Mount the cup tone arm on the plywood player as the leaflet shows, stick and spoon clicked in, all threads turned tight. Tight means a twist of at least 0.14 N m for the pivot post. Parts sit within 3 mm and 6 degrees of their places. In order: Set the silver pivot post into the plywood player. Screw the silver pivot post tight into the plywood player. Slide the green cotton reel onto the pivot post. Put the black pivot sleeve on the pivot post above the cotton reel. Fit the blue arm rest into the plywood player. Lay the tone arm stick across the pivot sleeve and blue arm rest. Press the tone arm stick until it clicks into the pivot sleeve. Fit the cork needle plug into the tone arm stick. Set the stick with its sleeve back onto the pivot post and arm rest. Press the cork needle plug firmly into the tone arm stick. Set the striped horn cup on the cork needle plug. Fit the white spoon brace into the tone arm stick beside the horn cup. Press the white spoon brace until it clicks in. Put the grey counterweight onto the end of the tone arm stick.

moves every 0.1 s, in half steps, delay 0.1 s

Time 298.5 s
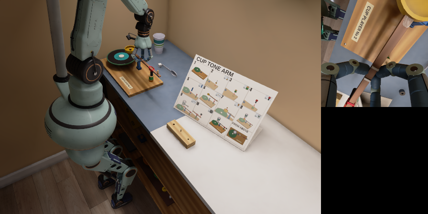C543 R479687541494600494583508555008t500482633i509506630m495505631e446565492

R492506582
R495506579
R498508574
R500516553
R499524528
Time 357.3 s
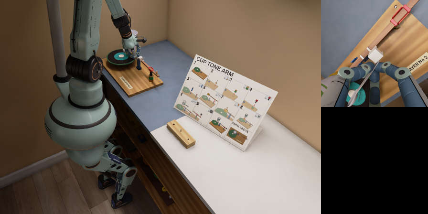C543 R468693558525595517434530431001t500491647i507505647m493505647e440564494

R501512532
hold
R501500502
hold
R500500500
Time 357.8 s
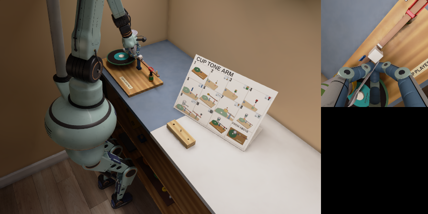C543 R468694564525595517434530431001t500491647i507505647m493505647e442566501

R502502499503498498500
R502508499510496493500
R500512500511496494500
R497510500
R500506500
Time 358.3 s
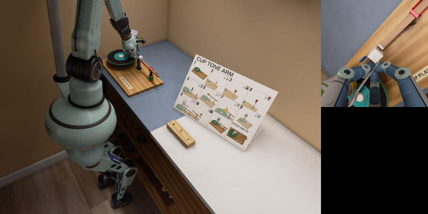C543 R468696564527593523436535432001t500491647i507505647m493505647e442566501

R500504500
R501502502
hold
R504500502497500502500
R506500501493500510500
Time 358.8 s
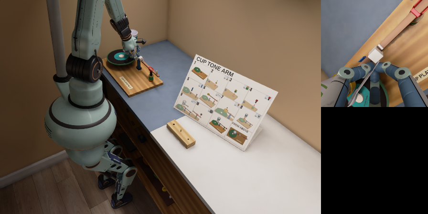C543 R468697564527593523436535432001t500491647i507505646m493505647e442567502

R507498502488500517500
R508496504484500522500
R506498505482500526500
R505500506483500528500
R502500503489498521500
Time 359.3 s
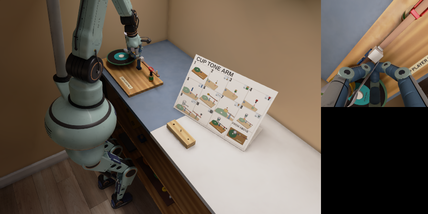C543 R470697565510599510432514428001t500491647i507505646m493505647e445569504

R500502500493498510500
R497504500
R497504500500500500500
hold
Rt500510495i496494497m502494497
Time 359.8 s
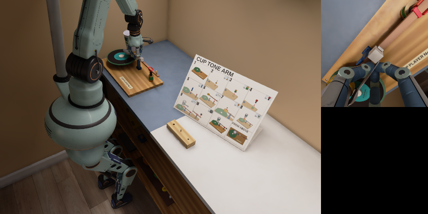C543 R469697565502600506431506427001t500491647i507505646m493505647e448570507

hold
R500500500
hold
Rt500506497i498496498m502496498
Rt500501500i499499500m500499500
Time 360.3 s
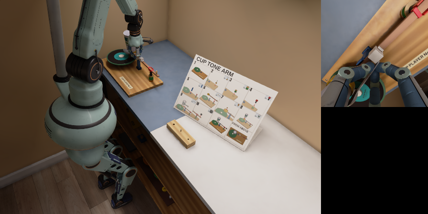C543 R470697565502600506431506428001t500492647i507505646m493505646e448570507

Rt500498500i501501500m499501500
Rt500496500i503502500m497502500
Rt500493499i506503499m494503499
Rt500494499i506502500m494502500
Rt500497499i504501500m497501500
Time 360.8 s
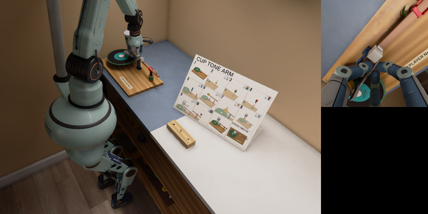C543 R470697565502600506431506428010t500486647i510508646m489508646e448570507

hold
R500496500t500501500
R500486500m500499500
R500476500
R500474500
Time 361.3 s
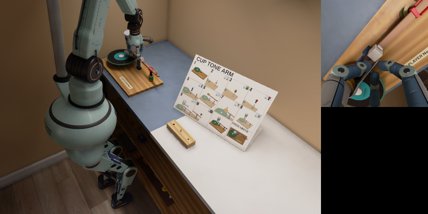C543 R470695565502600506431506428014t500485647i513508646m487508646e447570506

R500480500
hold
hold
R500500500
hold
R506500498t500505500i496497500m504498500
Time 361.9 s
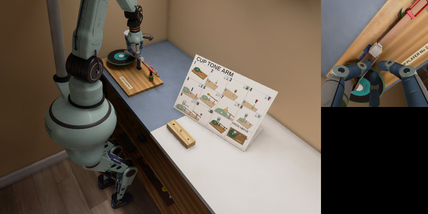C543 R470692565502600506431506427014t500485647i513508646m487507646e446568504

R521500494497500502500
R534500492492500503500t500505500
R530506493492500503500t500505500i496497500m504498500
R519514495t500505500i496498500m504498500
R508516497t500505500i496498500m504498500
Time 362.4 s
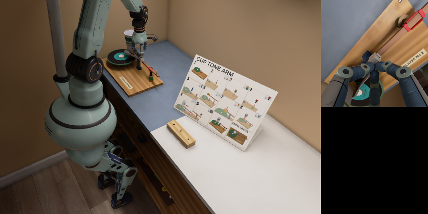C543 R475693563500600502431502427003t500492647i508505647m491505647e449570505

R502514499i495497500m504497500
R500520500t500505498i494496497m506496497
R500528500498500501500t500524484i472483477m528483477
R500536500t500538467i458475450m542476450
R499540498t500542458i456473436m544474436
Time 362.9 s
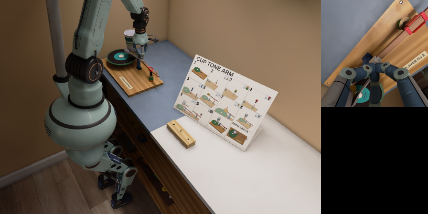C543 R476694564500600502431502427000t500495646i505504646m495504646e450571507

R496538495t500541460m544474438
Rt500540461i457473439
Rm543474440
hold
R496530495t500538464i458474443m542474443
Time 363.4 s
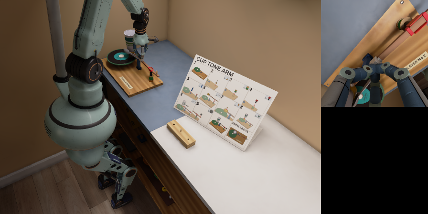C543 R477695564501600503431502427000t500496645i504504645m495504645e450571507

R498512497t500525479i468480466m532480466
R498494497t500500496i494495493m506495493
R499476498t500484501i512505501m488506501
R499464498t500485502i513507502m488507502
R499476498m489507503
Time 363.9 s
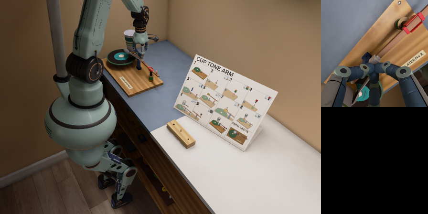C543 R476692563500600501431501427000t500491644i506503644m493503644e449570506

hold
R500500503
hold
R504500499502504499500t500492500i507504500m493504500
R515498493506514495500i508505500m492505500
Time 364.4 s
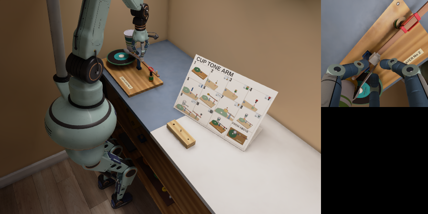C543 R476689563500600502431501428025t500479647i518510647m482510647e449569504

R529494488513526490500t500493500
R542492483519538488500
R551492478523546487500
R554492479523548487500
R554494479524550489500
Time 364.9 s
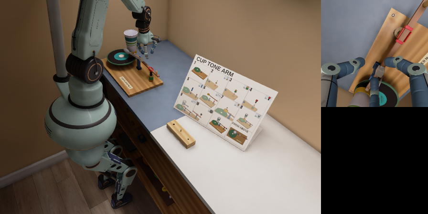C543 R485688560510599514415515450042t500471647i525515647m475515647e447567497

R554496479527550492500
R557496479526550495500
R559498478526550498500
R559504478524550499500
R561510478521552504500
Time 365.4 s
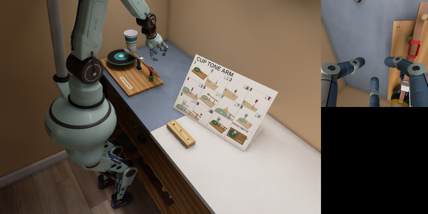C543 R503686554527592530404526506042t500471647i526515647m475515647e448565492

R564516479517552509500
R564520479511552512500
R564524479508552517500
R564526479504550522500
R563528480501550524500
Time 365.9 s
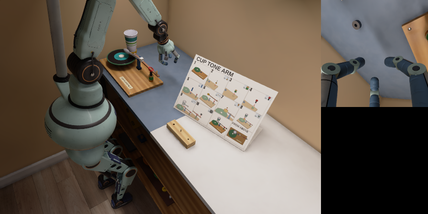C543 R521691549530592527417511554042t500471647i526515647m475515647e456569495

R560530480495550526500
R558530481492548526500
R559530482491548527500
R557532482488548527500
R555538483485546526500
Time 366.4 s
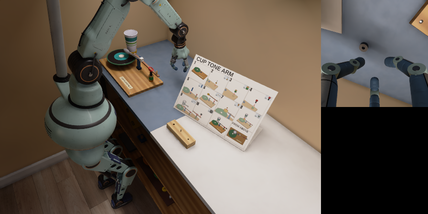C543 R537700543513599511449497586042t500471647i526515647m475515647e472579501

R548542486486540521500
R531546491490526513500
R514542495495512506500
R504524499498504501500
hold
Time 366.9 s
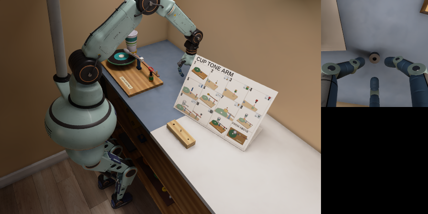C543 R545711540499600500473500596042t500471647i526515647m475515647e487594507

hold
R500518503
R502538506
R504546505
R501542502502500499500
